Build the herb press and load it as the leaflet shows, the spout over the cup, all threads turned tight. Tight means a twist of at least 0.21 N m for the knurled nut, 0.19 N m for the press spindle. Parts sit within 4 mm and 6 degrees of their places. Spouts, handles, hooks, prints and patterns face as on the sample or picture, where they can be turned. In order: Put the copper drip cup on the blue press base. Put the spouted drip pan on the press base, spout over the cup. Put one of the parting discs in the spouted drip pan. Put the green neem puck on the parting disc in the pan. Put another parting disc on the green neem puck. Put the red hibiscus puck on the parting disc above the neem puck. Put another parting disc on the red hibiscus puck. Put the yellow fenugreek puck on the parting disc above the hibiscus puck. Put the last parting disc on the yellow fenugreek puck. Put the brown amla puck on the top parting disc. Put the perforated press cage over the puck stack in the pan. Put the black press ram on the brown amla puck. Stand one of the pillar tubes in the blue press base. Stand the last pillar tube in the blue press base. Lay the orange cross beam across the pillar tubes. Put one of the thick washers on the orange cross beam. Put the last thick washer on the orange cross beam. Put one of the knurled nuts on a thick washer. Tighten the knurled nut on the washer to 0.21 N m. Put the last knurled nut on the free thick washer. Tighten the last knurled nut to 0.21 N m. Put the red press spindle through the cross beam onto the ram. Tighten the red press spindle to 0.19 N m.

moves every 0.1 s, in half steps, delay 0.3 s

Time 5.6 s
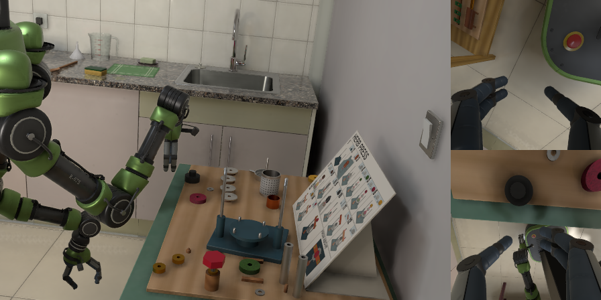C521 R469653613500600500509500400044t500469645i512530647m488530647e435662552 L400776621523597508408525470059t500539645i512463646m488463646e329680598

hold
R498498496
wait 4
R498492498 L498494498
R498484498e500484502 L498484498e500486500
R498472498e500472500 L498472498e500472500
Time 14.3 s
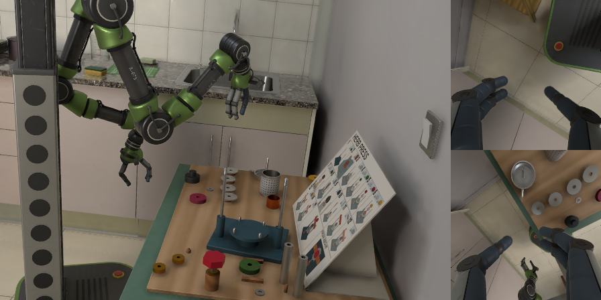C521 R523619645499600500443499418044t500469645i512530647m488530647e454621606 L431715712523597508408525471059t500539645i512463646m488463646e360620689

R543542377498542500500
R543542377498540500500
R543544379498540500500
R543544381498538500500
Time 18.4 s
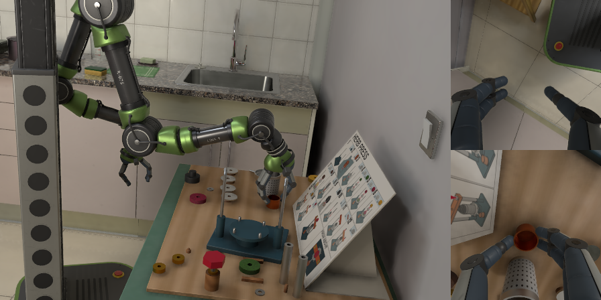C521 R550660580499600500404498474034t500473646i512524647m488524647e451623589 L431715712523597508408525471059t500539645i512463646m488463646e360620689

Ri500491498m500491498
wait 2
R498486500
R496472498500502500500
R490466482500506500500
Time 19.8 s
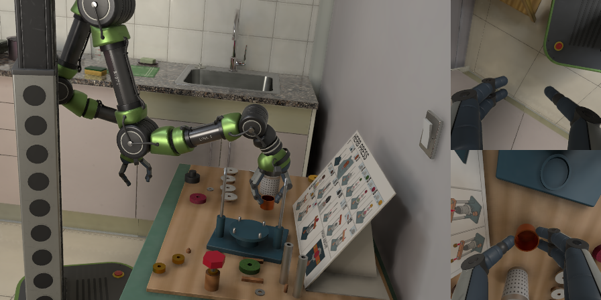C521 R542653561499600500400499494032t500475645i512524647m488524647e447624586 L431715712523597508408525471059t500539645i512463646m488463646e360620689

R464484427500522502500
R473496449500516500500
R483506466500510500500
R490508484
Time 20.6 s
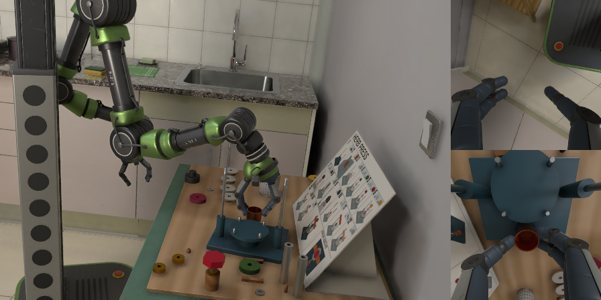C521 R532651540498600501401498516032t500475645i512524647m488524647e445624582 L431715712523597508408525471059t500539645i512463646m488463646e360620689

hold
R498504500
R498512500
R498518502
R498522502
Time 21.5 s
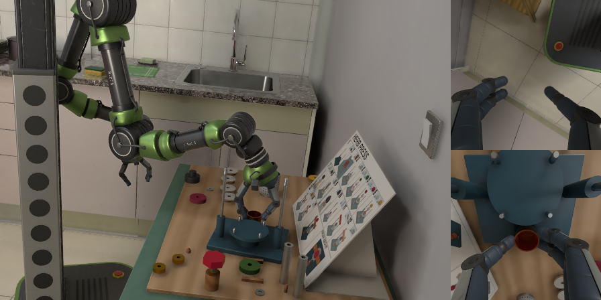C521 R532655540498600500401498516032t500475645i512524647m488524647e444624582 L431715712523597508408525471059t500539645i512463646m488463646e360620689

Rt500498500i500502500m500502500
Rt500497500i500503500m500503500
Rt500497500i500503500m500503500
hold
Rm500502500
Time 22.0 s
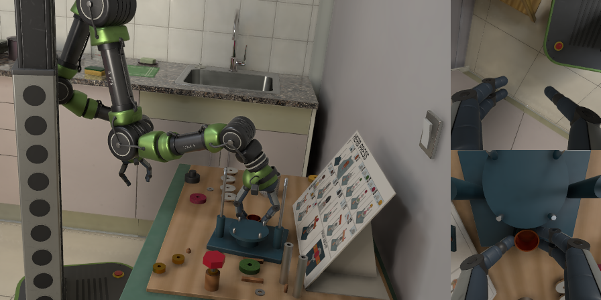C521 R532656540498600500401498516036t500473645i512526647m488526647e443624583 L431715712523597508408525471059t500539645i512463646m488463646e360620689

Rt500499500i500501500m500501500
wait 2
R498480502
R498462506500496500500t500496500i500504500m500504500
R503448524500488500500t500487500i500512500m500512500
R507446548500478500500t500480500i500520500m500520500
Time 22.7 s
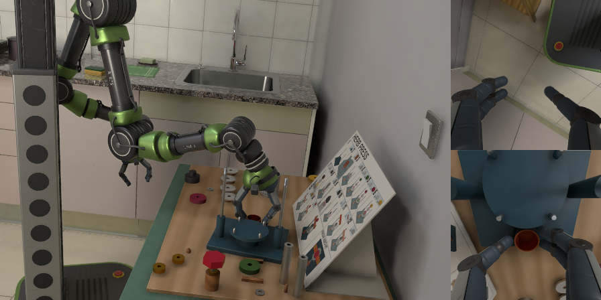C521 R532656540498600500401498516041t500470645i512529647m488529647e443624583 L431715712523597508408525471059t500539645i512463646m488463646e360620689

R516452580500464500500t500481500i500519500m500519500
R520458604500452500500t500488500
R523468623502442500500
R523474629502436500500
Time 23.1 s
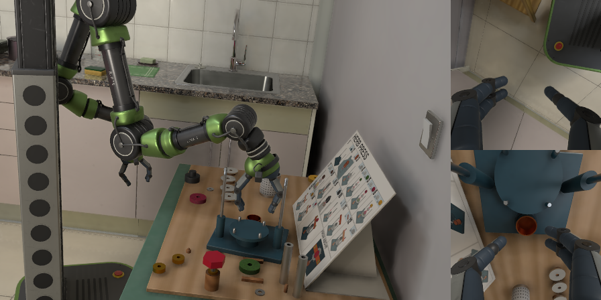C521 R534647547498600500400498505076t500453646i512546647m488546647e445624583 L431715712523597508408525471059t500539645i512463646m488463646e360620689

R525480629502432500500
R525482627502430500500
R525484625502428500500
R523486623502428500500
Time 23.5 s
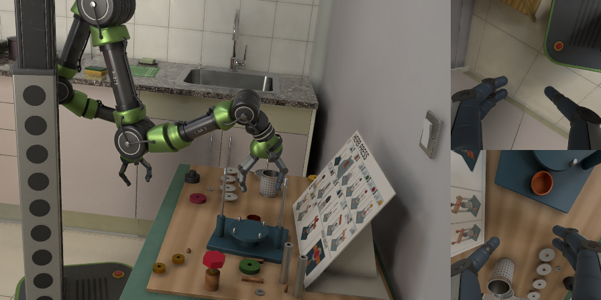C521 R538643569498600499405498468086t500448646i512551647m488551647e448624586 L431715712523597508408525471059t500539645i512463646m488463646e360620689

R523488623502428500500
R523488625502428500500
R523488627502430500500
R523488629502432500500
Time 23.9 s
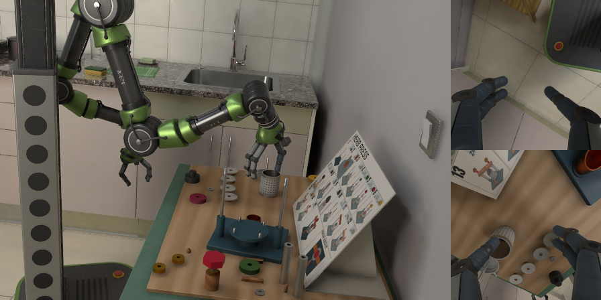C521 R543640591499600498428498431086t500448646i512551647m488551647e454622589 L431715712523597508408525471059t500539645i512463646m488463646e360620689

R525490627502436500500
R523494623502442500500
R522500608502452500500
R516508590502462500500
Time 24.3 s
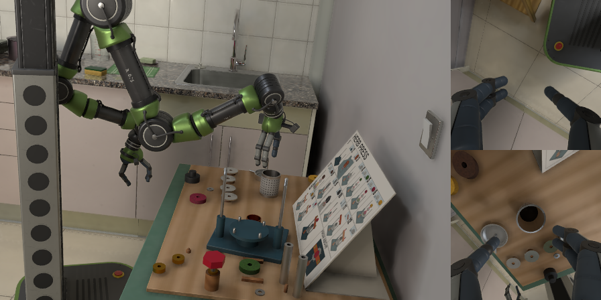C521 R547638613499600498463498407086t500448646i512551647m488551647e462619595 L431715712523597508408525471059t500539645i512463646m488463646e360620689

R511516562502474500500
R505520538502484498500
R502516516502492498500
hold
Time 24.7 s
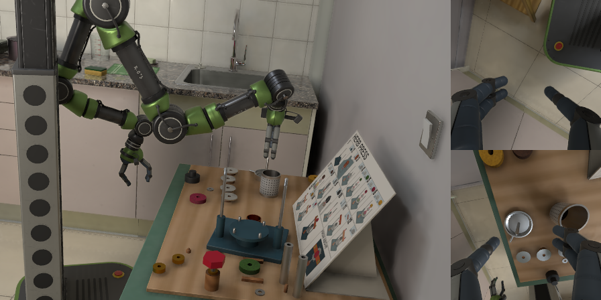C521 R550640630499600498488498401086t500448646i512551647m488551647e469615601 L431715712523597508408524471059t500539645i512463646m488463646e359620689

R498502500
R498500498500500500500
hold
R498500500
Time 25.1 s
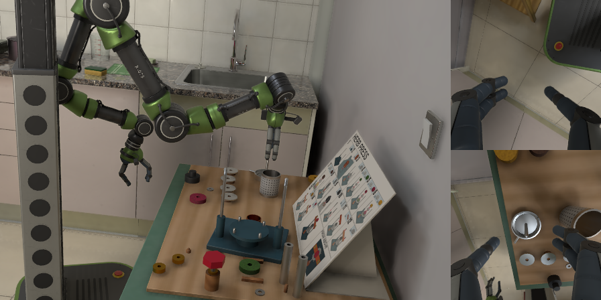C521 R551642632500600499491499400086t500448646i512551647m488551647e469615601 L431715712523597508408525471059t500539645i512463646m488463646e359620689

R498512500
R498530500
R498550498
R498564498
R498572498
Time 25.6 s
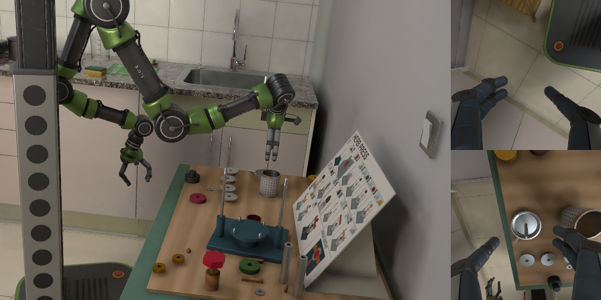C521 R551644632500600499491499400086t500448646i512551647m488551647e468615601 L431715712523597508408525471059t500539645i512463646m488463646e359620689

R498572500
R498560500
R496546500
R498526500
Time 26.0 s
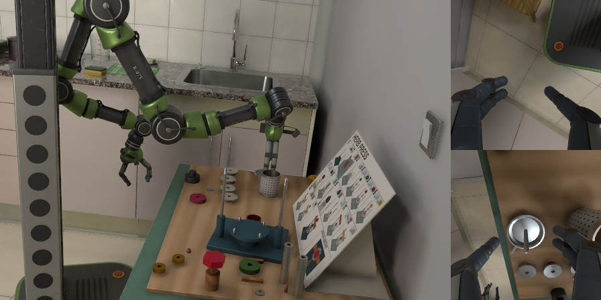C521 R551656632499600499491499400086t500448646i512551647m488551647e466617601 L431715712523597508408525471059t500539645i512463646m488463646e360620689

hold
hold
Rt500504500i500496500m500496500
hold
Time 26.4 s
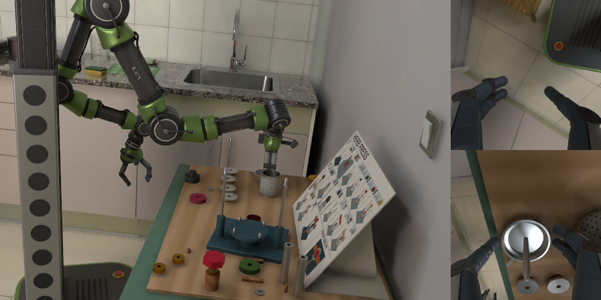C521 R551662632500600499491499400086t500448646i512551647m488551647e465617601 L431715712523597508408525471059t500539645i512463646m488463646e360620689

R498498500t500505500i500496500m500496500
Rt500505500i500495500m500495500
Rt500505500
Rt500505500i500495500m500495500
Rt500499500i500495500m500501500
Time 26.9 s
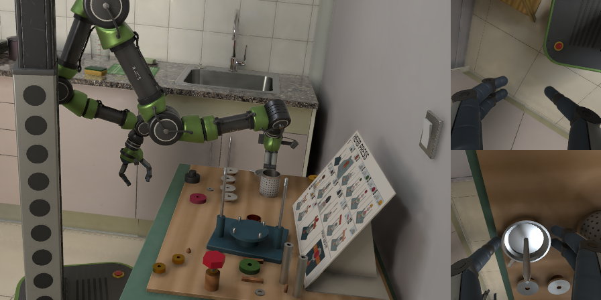C521 R551662632500600499491499400078t500452646i512547647m488547647e465617601 L431715712523597508408525471059t500539645i512463646m488463646e360620689

Ri500495500
Rt500501500i500499500m500499500
Rt500509500i500496500m500494500
Rt500516498i500492499m500489499
Rt500519498i500488499m500486499
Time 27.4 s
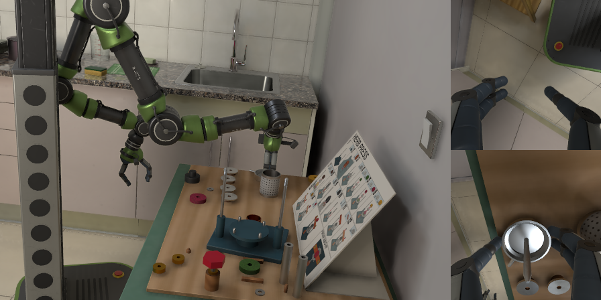C521 R551662632500600499491499400074t500453646i512542647m488547647e465617601 L431715712523597508408525471059t500539645i512463646m488463646e360620689

Ri500487499
Rt500518498i500486499m500484499
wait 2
R498478498500502500500
R498454496500504500500
R494422482500510500500
R491400464500518500500
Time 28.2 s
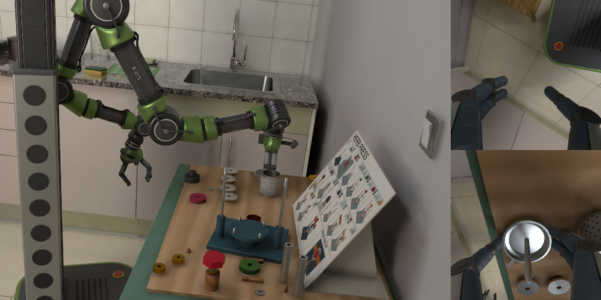C521 R551662632500600499491499400070t500456645i512542647m488545647e465617601 L431715712523597508408525471059t500539645i512463646m488463646e359620689

R485398436500524500500
R480410412500528500500
R476432391500530500500
R476448381500532500500
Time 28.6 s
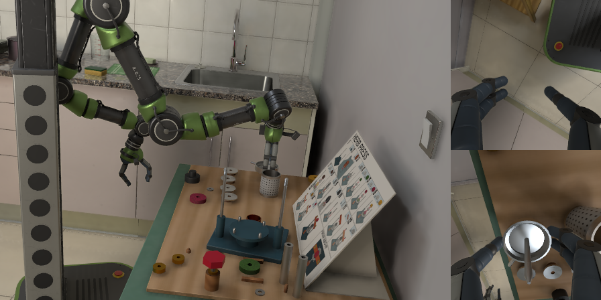C521 R550649628500600499484499401070t500456645i512542647m488545647e465617599 L431715712523597508408524471059t500539645i512463646m488463646e359620689

R475466375500534500500
R475476373500536502500
R475486371498538502500
R473490371498538502500
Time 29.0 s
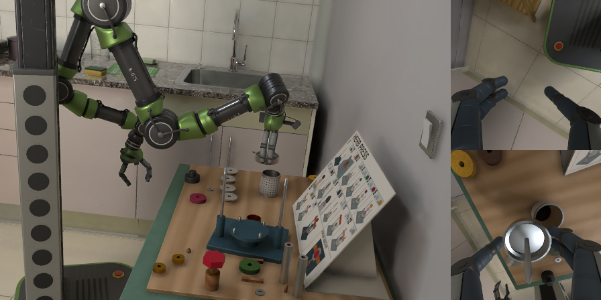C521 R547638609500600499466499406070t500456645i512542647m488545647e462619593 L431715712523597508408525471059t500539645i512463646m488463646e359620689

R473496371498538500500
R473498371498538500500
R473500369498538500500
R471500369500538500500
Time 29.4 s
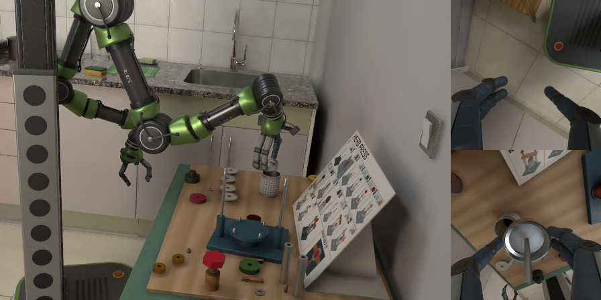C521 R543635587499600499446499416070t500456645i512542647m488545647e458620586 L431715712523597508408525471059t500539645i512463646m488463646e360620689

R471502371500536500500
R471502371498536500500
R471504373498534500500
R469504373498532500500
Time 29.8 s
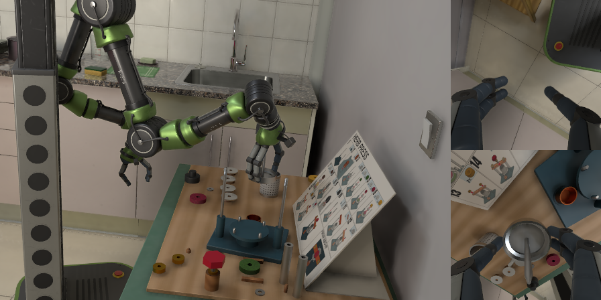C521 R538636563499600500428499431070t500456645i512542647m488545647e455620579 L431715712523597508408525471059t500539645i512463646m488463646e360620689

R467506377498530500500
R466508381498526500500
R470516397498522500500
R474524417500518500500
